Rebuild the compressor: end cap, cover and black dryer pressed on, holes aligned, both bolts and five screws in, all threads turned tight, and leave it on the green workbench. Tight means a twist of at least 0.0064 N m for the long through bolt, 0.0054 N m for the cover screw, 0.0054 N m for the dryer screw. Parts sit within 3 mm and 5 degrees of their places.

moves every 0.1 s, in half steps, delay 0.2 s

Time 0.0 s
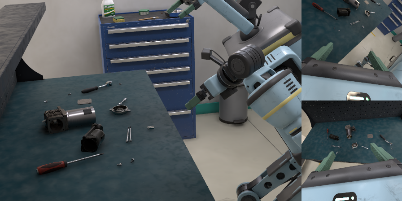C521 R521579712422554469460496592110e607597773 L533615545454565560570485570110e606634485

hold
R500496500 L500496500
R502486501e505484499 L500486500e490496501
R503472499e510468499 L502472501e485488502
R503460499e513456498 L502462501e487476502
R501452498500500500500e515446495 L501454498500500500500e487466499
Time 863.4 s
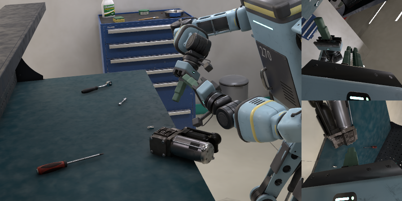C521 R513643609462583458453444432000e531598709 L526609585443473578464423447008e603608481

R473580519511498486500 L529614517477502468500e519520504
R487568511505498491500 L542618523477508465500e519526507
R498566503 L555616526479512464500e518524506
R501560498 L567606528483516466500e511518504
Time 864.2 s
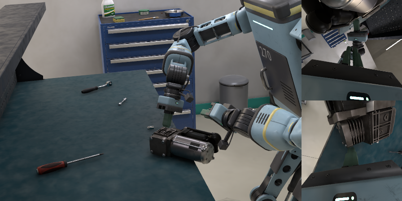C521 R506673614476590465448457426000e534607707 L546650594454522586426437477008e611617484

L606540545516532470500
L610520550527532467500
L603496550540530468500
L587472545553522469500
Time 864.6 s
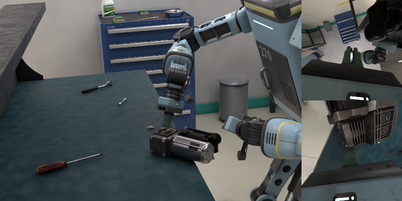C521 R506673614476590465448457426000e534607707 L566661601478525594411455491008e619626488

L560452536562510470500
L528444524566498472500
L494448510565488473500
L468456499561478471500
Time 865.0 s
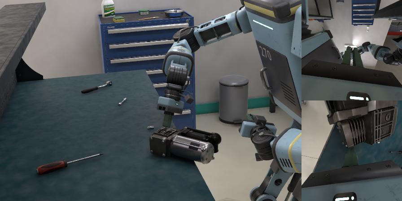C521 R506672614476590465448457426000e534607707 L586654611496485599401485493008e635641501

L447472487558468469500
L432490478553462466500
L420512473546458462500
L415534470542456457500
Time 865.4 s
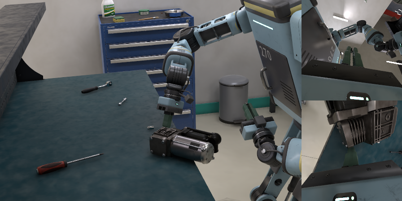C521 R506672614476590465448457426000e534607707 L577646610470447579405515474008e647650519

L414556472537456454500
L415576475531458448500
L422594482528462445500
L431608491526466441500
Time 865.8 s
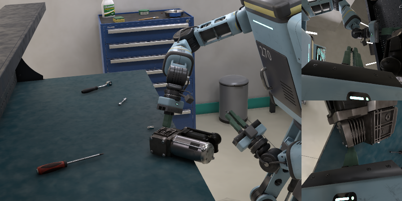C521 R506672614476590465448457426000e534607707 L559655604431445546428553456008e655655541

L426594503521474450500
L413554513512486468500
L423520512505494484500
L462506505
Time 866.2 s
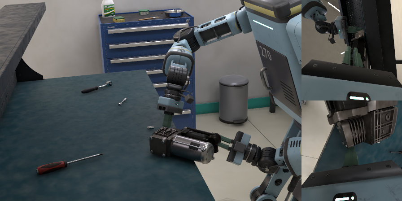C521 R506672614476590465448457426000e534607707 L542675604406471520465582455008e652658561

L492500502499500497500
hold
hold
hold
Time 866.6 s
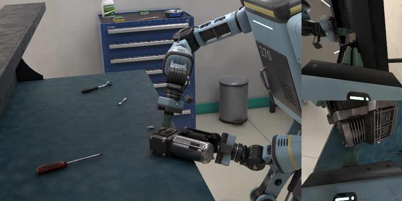C521 R506672614476590465448457426000e534607707 L535676605405476518470584454008e649658563

hold
R499500497
hold
hold
hold
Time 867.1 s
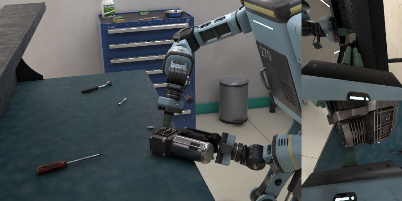C521 R505673614476590465448457426000e534607707 L535676605405476518470584454008e649658563

R503500499
R507500497
R509500496
R508500495502500501500
R508500495
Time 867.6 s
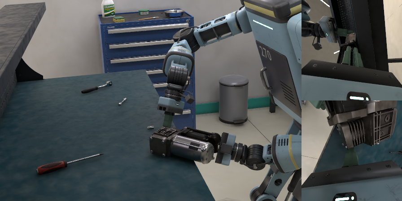C521 R507672613476590465448457426000e534608707 L535676605405476518470584454008e649658563

R508500495
R500500500 L500500500500500500500
hold
hold
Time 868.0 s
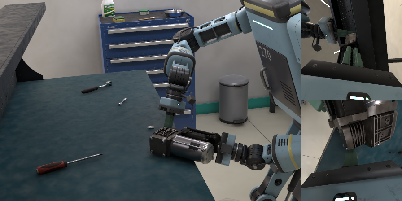C521 R507672613475591466448458426000e533608706 L534676605405476518470584454008e649658563

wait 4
R501500498
hold
R504500498
hold
hold
hold
L495500504499502502500
L493502508498504503500
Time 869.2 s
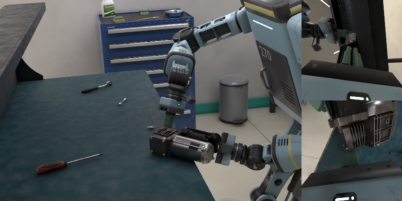C521 R507672613475591466448458426000e533608706 L534676605405476518470584454008e649658563

L491502507
R503500499 L491502507499502502500
L491500507e486504492
L494500506500502500500e490502494
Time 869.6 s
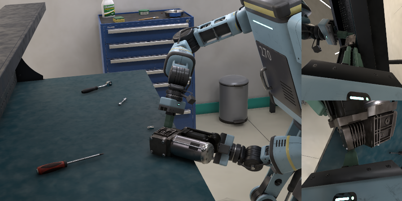C521 R507672613475591466448458426000e533608706 L533677607406474521467583454008e646659563

L493500503e494502499
L500500500
hold
hold
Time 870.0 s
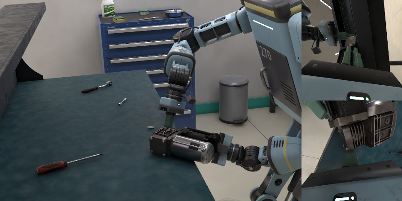C521 R507672613475591466448458426000e533608706 L532677607406474521467583455008e645659562

hold
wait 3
L500500500493500503500
L497500501485500510500
L496500502480500514500
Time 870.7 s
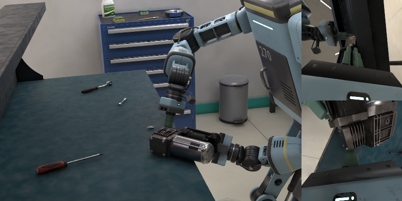C521 R507672613475591466448458426000e533608706 L532677607406474522466582453008e645660562

L493500503477500514500
L493500503477500514500
L496500502477500514500
R501500498 L496498502482500510500
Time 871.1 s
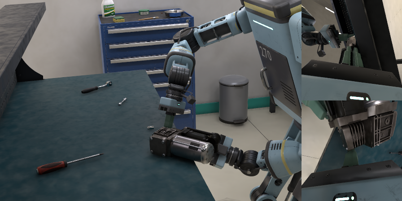C521 R507672613475591466448458426000e533608706 L532677607409467526458571443008e642660560

hold
hold
L503500499
L504498498497500501500
L504498498485500510500
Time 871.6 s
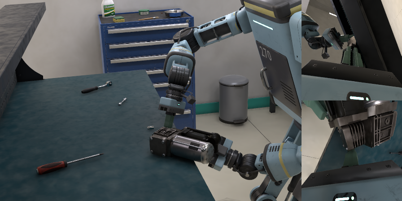C521 R507672613475591466448458426000e533608706 L532677607411464529454562436008e640661558

L502498497476500516500
R503500499 L501498498483500513500
L503498499
hold
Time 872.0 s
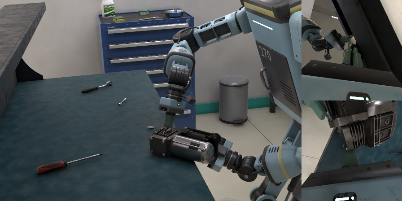C521 R507673613475591466448458426000e533608706 L532677607414462533450551430008e638661556

hold
L500496500524504491510
L500494500549508480505
L500496500556514480500
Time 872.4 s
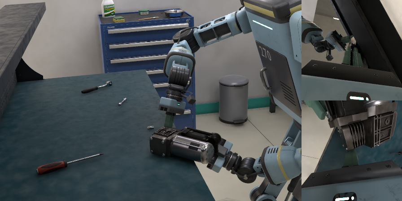C521 R507673613475591466448458426000e533608706 L532677607413461532450556434017e638661557

L500498500551518484500
L500500500531512491500
L500500500505502499486
L498500499461484511500
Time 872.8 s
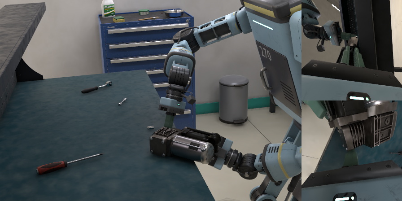C521 R507673613475591466448458426000e533608706 L532677607411463528455581463013e638661556

L498502496421466523500
L498502496410460526500
L498502496411462524500e507498520
L499500497436472518500
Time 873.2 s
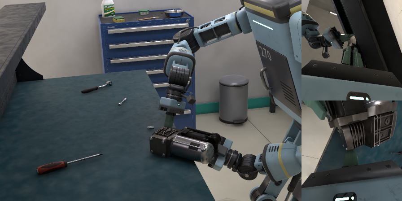C521 R507673613475591466448458426000e533608706 L532677607412462528455554429009e639661559

L499500497473488507510
L500498500523508493505
L499498497570528481500
L500496500594540475500
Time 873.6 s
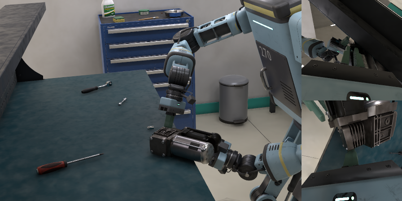C521 R507673613475591466448458426000e533608706 L532677607412463528462522410015e641660562

L501498503600542473500
L502498504572530480500
L502498501531512491486
L499500497478490506500
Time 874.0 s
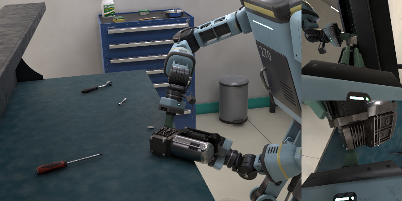C521 R507673613475591466448458426000e533608706 L532677607412462528454577457013e638661556

L499502497429470521500
L498502496405460527500
L498502496400458527500
L499502497429470518500
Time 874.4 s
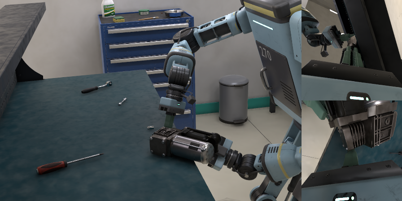C521 R507673613475591466448458426000e533608706 L532677607412462528455550426009e639661559

L499500497470486508510
L500498500522508494505
L502498501570528481500
L500496500594538475500
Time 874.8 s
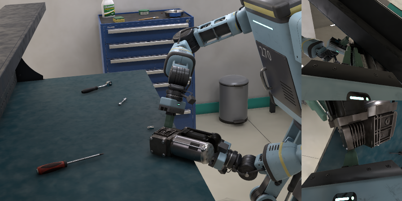C521 R507673613475591466448458426000e533608706 L532677607412463528460528412013e640660561

L501498503600542473500
L502498501572530480500
L502500501529512490486
L499500497478490506500
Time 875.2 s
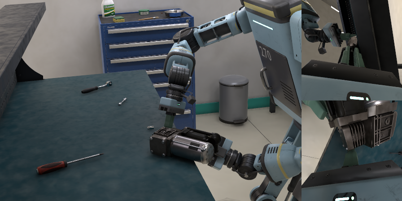C521 R507673613475591466448458426000e533608706 L532677607411462528454580461013e637661555

L499502497429472521500
L498502496405460527500
L498502496402458528500
L499502497430468519500
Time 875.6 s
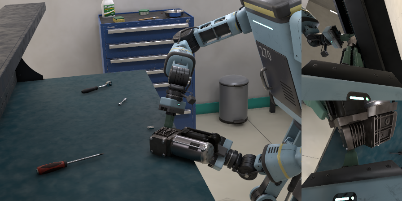C521 R507673613475591466448458426000e533608706 L532677607412462528455550426009e639661558

L499500497470484508510
L500498500520508493505
L499498497570528481500
L500494500594540475500
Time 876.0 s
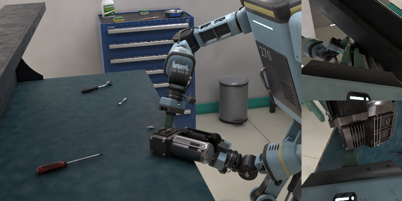C521 R507673613475591466448458426000e533608706 L532677607411463528461528412013e640660561

L501498503600542473500
L501498503572530480500
L500500500531514491486
L499500497478490506500
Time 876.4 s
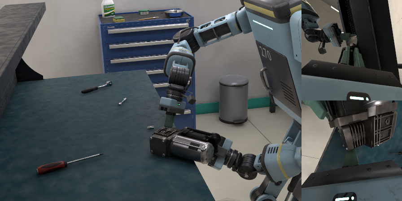C521 R507673613475591466448458426000e533608706 L532677607411462527454580461013e637661555

L499502497429470521500
L498502496405460527500
L498502496400458527500
L499502497430468519500
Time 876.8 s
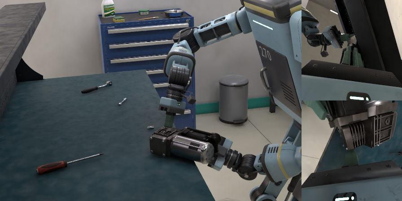C521 R507673613475591466448458426000e533608706 L532677607412462528455550426009e639661558

L501500498472486509500
hold
hold
L502498501542516488510
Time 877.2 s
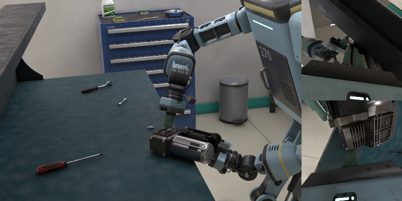C521 R507673613475591466448458426000e533608706 L531677606412463528463520409008e640660562

L502498501583532475505
L499496497596538471500
L502498501592538475500
L502500501558524485500
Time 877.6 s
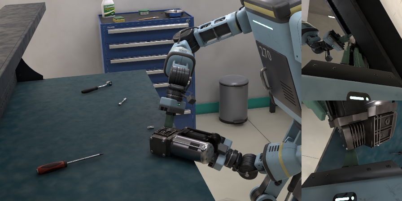C521 R507673613475591466448458426000e533608706 L532677607411464527455565439013e639661557

L500500500515506498486
L498500499463484511500
L499502497419468522500
L498502496401460525500
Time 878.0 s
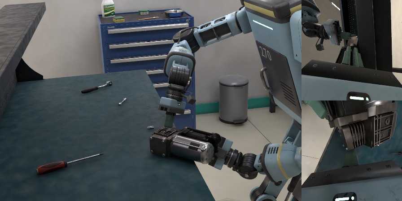C521 R507673613475591466448458426000e533608706 L532677607411463527454574451008e638661556

L498502496406460525500
L499502497441474516500
L499500497484492504510e500500500
L500500500537514489505
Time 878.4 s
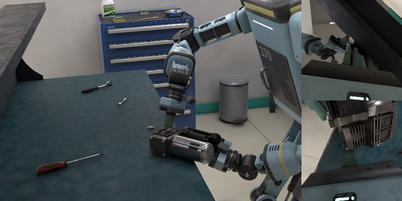C521 R507673613475591466448458426000e533608706 L531677606411463528463521410008e641660562

L499498497581530478500
L500496500597540474500
L502498504594540475500
L501498503561524483500
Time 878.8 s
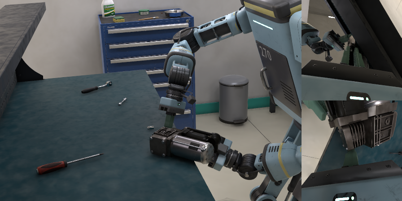C521 R507673613475591466448458426000e533608706 L532677607411463527454564438013e638661556

L500500500516506496486
L499500497462484510500
L499502497419468522500
L498502496402460528500
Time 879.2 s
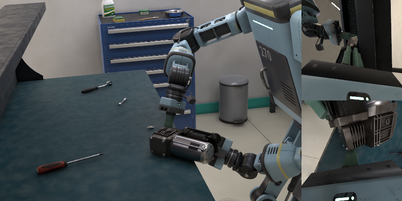C521 R507673613475591466448458426000e533608706 L532677607411463527455574451008e638661555

L498502496406460525500
L499502497440474515500
L501500498484492504510
L500500500537514489505
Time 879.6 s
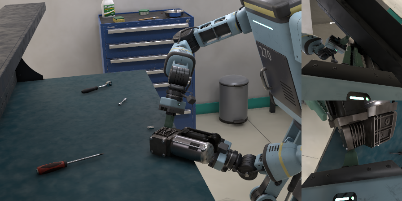C521 R507673613475591466448458426000e533608706 L531677606411463528463521409008e640660561

L499498497581530478500
L500496500599540475500
L502498504594540475500
L502498501559524484500
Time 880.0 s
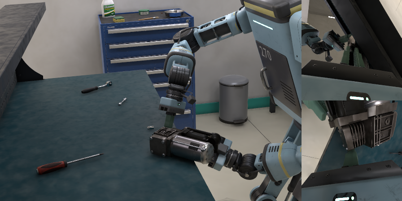C521 R507672613475591466448458426000e533608706 L532677607411463527454564439013e638661556

L500500500516506496486
L498500499463484511500
L499502497419468522500
L498502496401460525500
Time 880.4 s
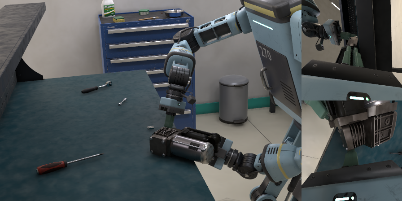C521 R507672613475591466448458426000e533608706 L532677607411463527454574451008e638661555

L498502496406460525500
L499502497441474516500
L499500497484492504510
L500500500537514489505
